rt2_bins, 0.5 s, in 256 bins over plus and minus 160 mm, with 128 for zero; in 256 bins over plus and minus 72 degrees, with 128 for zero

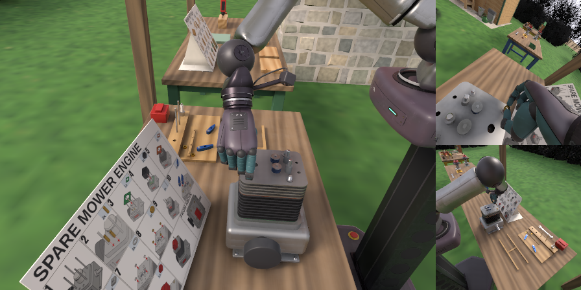R 482 230 226, -13 2 -99, 1 100 2, 2, tips 18 34 106, 19 57 109, 7 45 63, -10 43 56, -22 42 51. Base. Camera 527 687 628, 4 -81 -59, -100 -6 3

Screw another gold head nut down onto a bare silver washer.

0 129 128 125 127 125 128 254 128 128 128 128 128 128 128 128 128 128 128 128 128 128 128 128 128 128
